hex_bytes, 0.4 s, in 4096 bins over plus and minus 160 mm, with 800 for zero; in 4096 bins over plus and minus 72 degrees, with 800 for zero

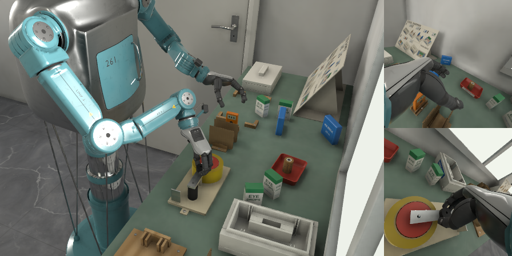R 42 758 908, 1 100 -1, 46 -1 -89, 26, tips 16 26 125, 25 67 126, 6 67 126. L 160 653 1157, 38 58 -72, -88 0 -47, 79, tips 15 0 125, 21 -94 126, 4 -94 126. Base. Camera 846, 1 56 83, 100 -2 0

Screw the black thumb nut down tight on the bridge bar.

7F87FA8018078092ABA167F87C78038048578068018438058008008008008008002C6800800800800800800800800800800800800
